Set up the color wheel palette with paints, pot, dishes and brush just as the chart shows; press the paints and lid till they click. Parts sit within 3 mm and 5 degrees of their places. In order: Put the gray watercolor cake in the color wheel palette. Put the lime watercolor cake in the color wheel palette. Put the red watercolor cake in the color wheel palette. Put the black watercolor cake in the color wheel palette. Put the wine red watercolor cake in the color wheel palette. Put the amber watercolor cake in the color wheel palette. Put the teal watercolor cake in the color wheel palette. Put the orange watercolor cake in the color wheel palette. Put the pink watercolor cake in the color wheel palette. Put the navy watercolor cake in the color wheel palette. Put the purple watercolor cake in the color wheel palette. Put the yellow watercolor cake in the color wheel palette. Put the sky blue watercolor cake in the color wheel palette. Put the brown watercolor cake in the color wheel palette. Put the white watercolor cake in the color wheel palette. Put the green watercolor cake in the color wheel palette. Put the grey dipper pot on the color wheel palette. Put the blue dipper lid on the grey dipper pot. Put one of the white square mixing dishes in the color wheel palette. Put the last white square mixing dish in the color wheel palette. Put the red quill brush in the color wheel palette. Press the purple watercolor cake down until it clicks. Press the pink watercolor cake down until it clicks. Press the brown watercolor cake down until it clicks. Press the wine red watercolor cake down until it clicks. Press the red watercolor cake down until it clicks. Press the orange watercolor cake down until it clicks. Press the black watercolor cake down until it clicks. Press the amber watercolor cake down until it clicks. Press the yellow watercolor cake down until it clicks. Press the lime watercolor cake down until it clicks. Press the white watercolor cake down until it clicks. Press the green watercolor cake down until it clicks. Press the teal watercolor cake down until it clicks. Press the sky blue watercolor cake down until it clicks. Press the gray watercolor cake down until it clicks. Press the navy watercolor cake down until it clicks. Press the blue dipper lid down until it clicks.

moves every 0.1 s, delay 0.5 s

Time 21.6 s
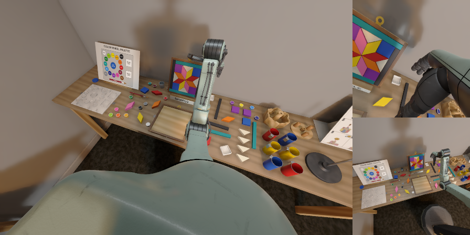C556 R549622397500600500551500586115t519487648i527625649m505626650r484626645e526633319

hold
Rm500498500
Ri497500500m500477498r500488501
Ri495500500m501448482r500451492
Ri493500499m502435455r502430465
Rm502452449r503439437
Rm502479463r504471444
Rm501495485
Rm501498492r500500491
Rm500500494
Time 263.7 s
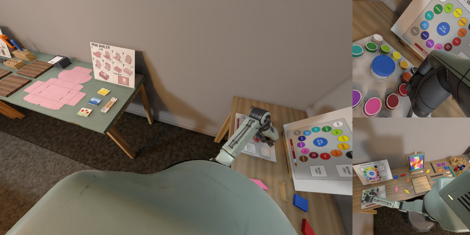C556 R632683334500600500598500478000t528553596i523558649m508553590r487548580e544655280

R501518500
R497519500
R498507500i499503501
R500494499
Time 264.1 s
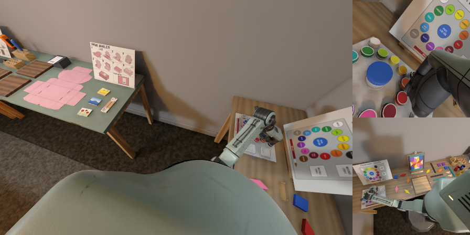C556 R641684334499600500598501478000t528553596i523557649m508553590r487548580e551652282

R516491488i499503501
R530493476
R523506480i500499500
R510517493
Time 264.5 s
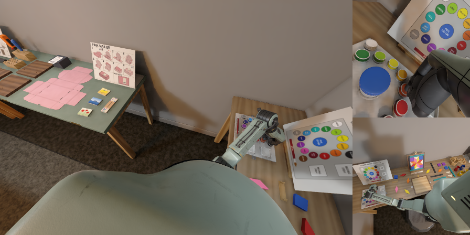C556 R644686335501600501598499478000t527552597i524555648m508553590r487548580e552652282

R501519500
R497519502
R496508502i499504501
R496494504499499502500
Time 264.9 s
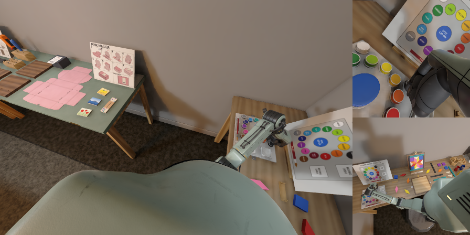C556 R651684327499600500598501478000t528553596i523559649m508553590r487548580e556650279

R498491522499493501500
R499493540500487500500
R499506531500489500500
R500516512i500499500
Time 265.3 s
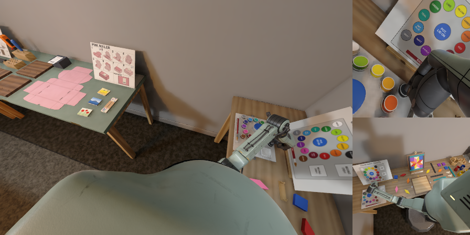C556 R654686327501600501598499478000t528553596i524555648m508553590r487548580e556651280

R500519501
R498520499i499503501
R497507501i499504502
R497493503499499502500i499506502
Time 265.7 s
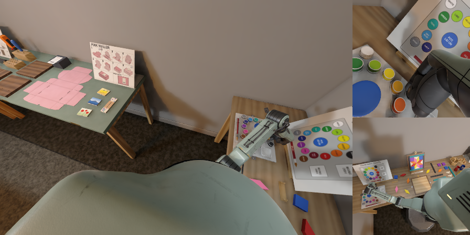C556 R652683337500600500599500490000t528553596i523558649m508553590r487548580e557647283

R508491515499493501500
R519494528499487500500
R515505522500490500500
R506516509i500501500
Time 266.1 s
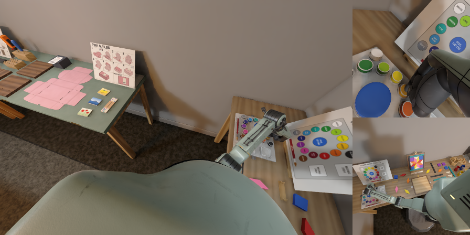C556 R654686339501600501600499492000t528553596i524553647m508553590r487548580e557648284

R500519501501499499500
R498519499i500502501
R498507500
R498494503499499502500
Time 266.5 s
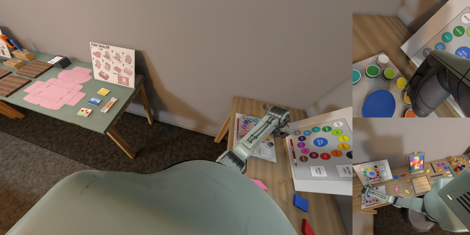C556 R656684345499600500600501502000t528553596i523557649m508553590r487548580e561643287

R500491519499493501500i499503501
R502493534499487500500
R500505526500490500500i500501500
R500516510500496500500i500499500
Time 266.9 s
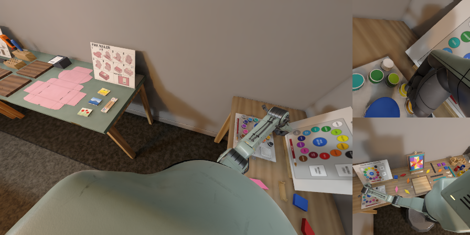C556 R659686348501600501600498506000t527552597i524555648m508553590r487548580e563642288

R500520501
R498520499i500499500
R497508499
R498494501i499503501
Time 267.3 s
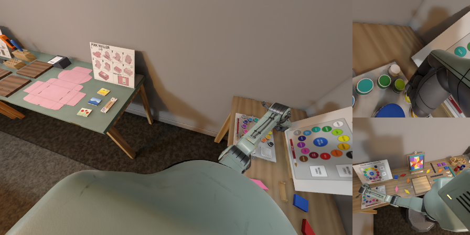C556 R659684356500600500598500518000t528553596i523559649m508553590r487548580e565637292

R506491509499498501500i499504501
R515492519500496500500i500502501
R518496523500495500500i500501500
R514504519500496500500
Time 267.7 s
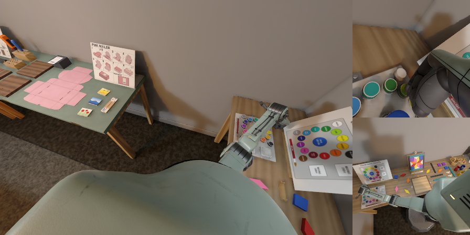C556 R660686358501600501598499520000t528553596i524554648m508553590r487548580e565637293

R507514509
R501518502i500499500
R498520498i500501501
R497513498500500500500i500501501
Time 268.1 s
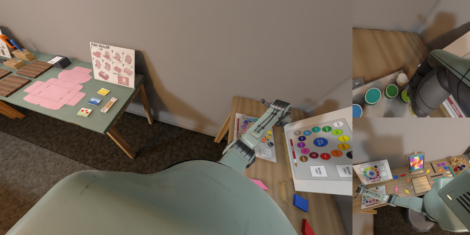C556 R663683363499600500597501524000t528553596i523558649m508553590r487548580e571628297

R497498498i499505502
R499491499i499505502
R500491499
Ri499500500
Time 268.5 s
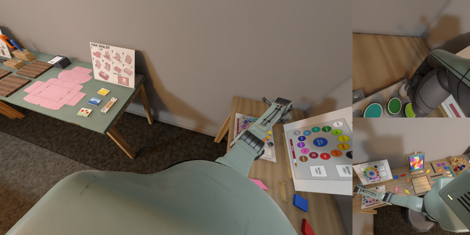C556 R667686367500600500597500526000t528553596i524554647m508553590r487548580e573623299

Ri500499500
hold
hold
hold
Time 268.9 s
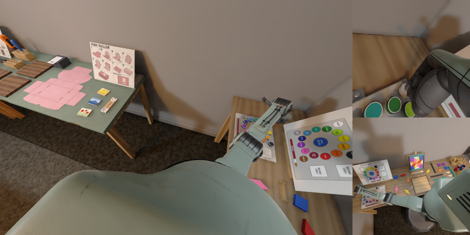C556 R665684366500600500596500526000t528553596i523558649m508553590r487548580e572625298

R500500500
hold
hold
R484500500
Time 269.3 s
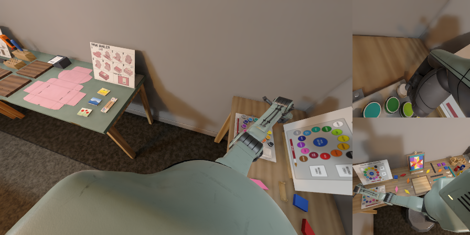C556 R666683366500600500597500526000t528553596i523558649m508553590r487548580e572625298

R468500500
R465503500
R481511500
R495519500
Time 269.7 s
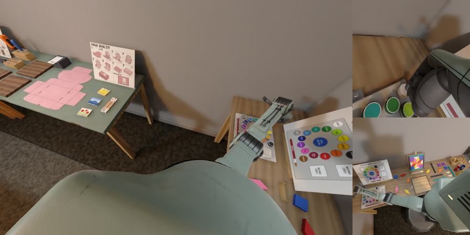C556 R666683366500600500597500526000t528553596i523558649m508553590r487548580e572625298

R500519500i500499500
hold
R497504499i499504501
R492493503i499505502
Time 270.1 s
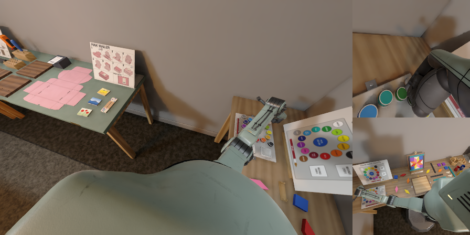C556 R655684367501600500597499526000t528553596i523558649m508553590r487548580e564636295

R480491513
R471495518
R480509512i500501500
R494519504i500499500
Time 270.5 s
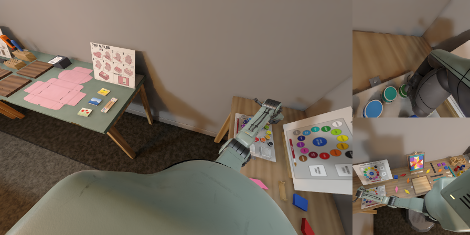C556 R655686368502600502597498526000t528553596i524554648m508553590r487548580e564635297

R501519500
Ri500502501
R497504499
R491492500i499505502
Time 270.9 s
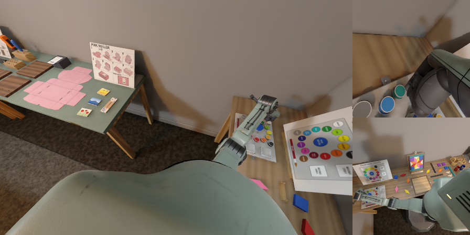C556 R646684372500600500596499526000t528553596i523558649m508553590r487548580e559638298

R475491502i499503501
R466496501i500501500
R476510500i500499500
R493518501
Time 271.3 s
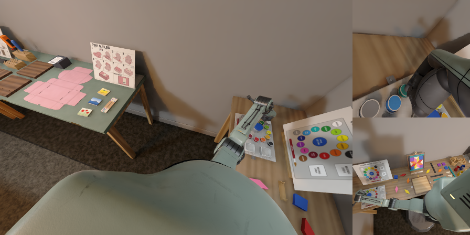C556 R647686373501600501597498526000t528553596i524555648m508553590r487548580e559638298

R501519501i500498499
hold
R497503500i500502501
R491492504i499503502
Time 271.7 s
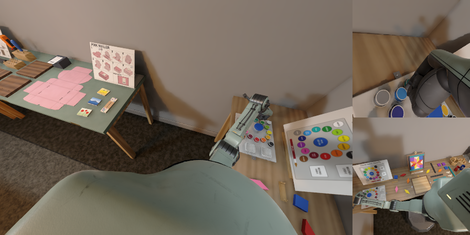C556 R637684373500600500597500526000t528553596i523559649m508553590r487548580e553642296

R477491516
R469496523i500502501
R479509515i500501500
R494518505
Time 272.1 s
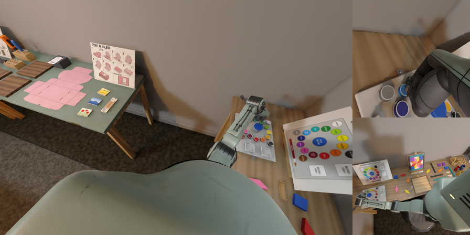C556 R636686374501600502597499526000t528553596i524554647m508553590r487548580e553643297

R501519500i500499500
Ri500500501
R497503499i500501501
R497492492i499504501
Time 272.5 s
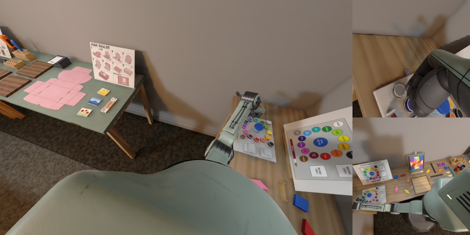C556 R627684379500600500597500526000t528553596i523557649m508553590r487548580e549643299

R500491472i499503501
R501496460i500502501
R501509472
R501518492i500499500
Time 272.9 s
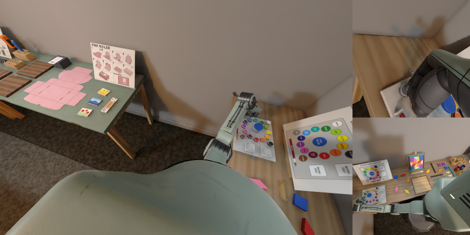C556 R627686381501600502597499526000t528553596i524554648m508553590r487548580e548643300

R500520501
hold
R497503500i499504501
R498492500i499504501
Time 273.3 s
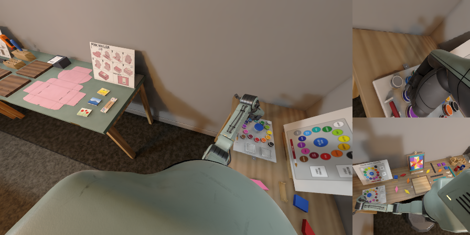C556 R626684369500600501597499526000t528553596i523558649m508553590r487548580e546650291

R500491501i499503501
Ri500502501
Ri500501500
hold
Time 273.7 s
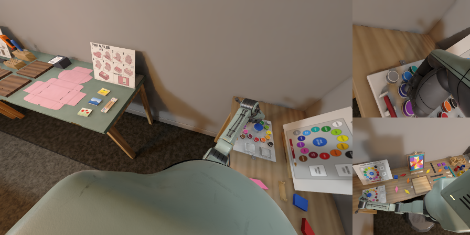C556 R627686369501600502597498526000t528552597i523556648m508553590r487548580e546650292

hold
R502489498i500498500
R505477494i500497499
R511477487i500498500
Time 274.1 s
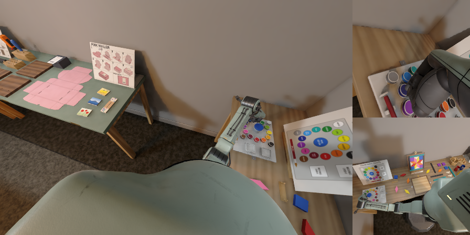C556 R626683368500600500597500526000t528553596i523559649m508553590r487548580e546649291

R517485481i500501500
R522492476
R524497474
R519502478i500502501
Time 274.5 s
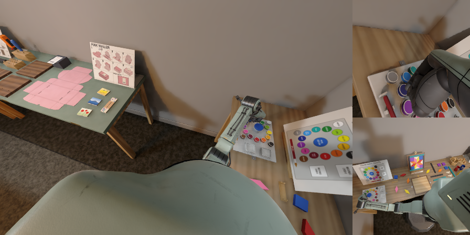C556 R626682368500600500597500526000t528553596i523558649m508553590r487548580e546649291

R513506485
R506512493
R502517498i499500500
R500516500
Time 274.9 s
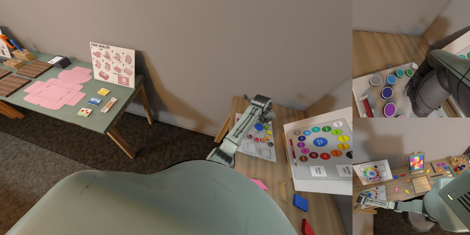C556 R633674360500600500596500526000t528553596i523557649m508553590r487548580e550648289

R498516499
R498505499
R497491499i500503501
R493480497499501501500
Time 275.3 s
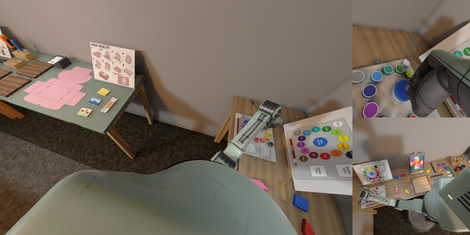C556 R639677353500600500596500526000t528553596i524557649m508553590r487548580e552649285

R486472493500502500500
R471476486500505500500i500499500
R459484481499508501500
R449489477499509501500
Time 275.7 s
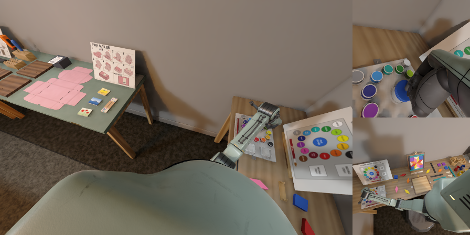C556 R639677353500600501597500526000t528553596i523558649m508553590r487548580e552649285

R446491475499510501500
R450494476499509501500
R459496480499508501500
R471499487499506501500
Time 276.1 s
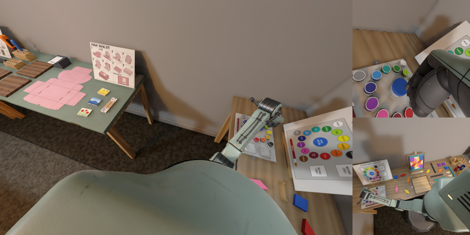C556 R632668350501600501597499522000t528553596i523558649m508553590r487548580e550651285

R482500492
R491500496499502502500
R497500499499501501500
hold
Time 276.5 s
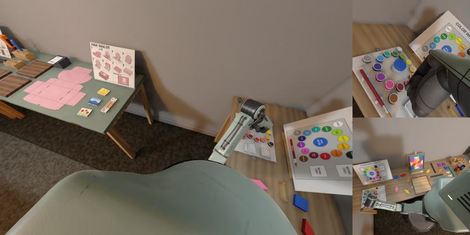C556 R608664339501600501600499507000t528553596i523557649m508553590r487548580e535660278

hold
Rt500500503i499504502m500500501
Rt499499518i498521505m500501513r500499505
Rt496480544i500541505m498517540r499503530
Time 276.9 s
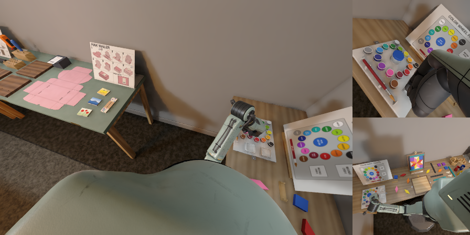C556 R601663336500600501600500502000t528553596i523557649m508553590r487548580e532661277

Rt493447549i503556500m497543555r497527557
Rt494440533i504541498m498568544r495569558
Rt496454509i505529495m500549521r497568535
Rt498478498i503512497m500528503r500551508
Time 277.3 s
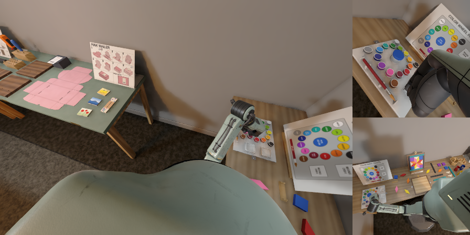C556 R601663336500600500600500502000t528553598i523560650m508553590r487548580e532661277

Rt499491498m500513499r501521498
Rr501510498
hold
hold
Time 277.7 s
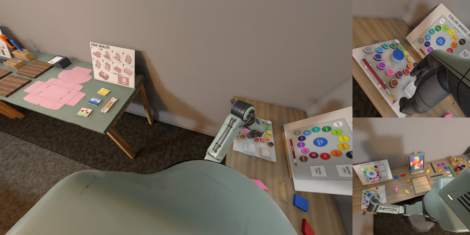C556 R601663336500600500600500502074t521509650i525613652m505592647r484573638e532661277

hold
hold
hold
hold
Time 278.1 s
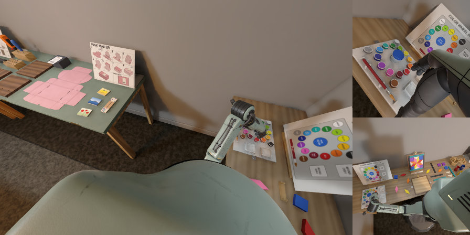C556 R601663336500600500600500502115t519487647i527625649m505625650r484625645e532661277

hold
hold
hold
hold
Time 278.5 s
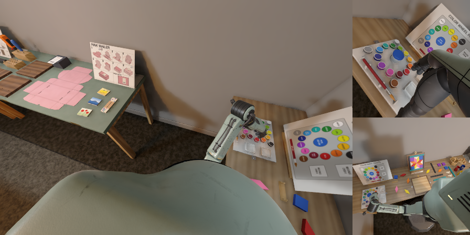C556 R601663336500600500600500502115t519487647i527625649m505626650r484626645e532661277

hold
hold
hold
hold
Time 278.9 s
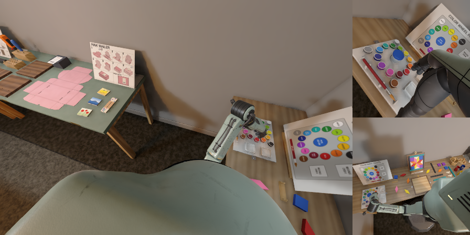C556 R601663336500600500600500502115t519487647i527625649m505626650r484626645e532661277

done
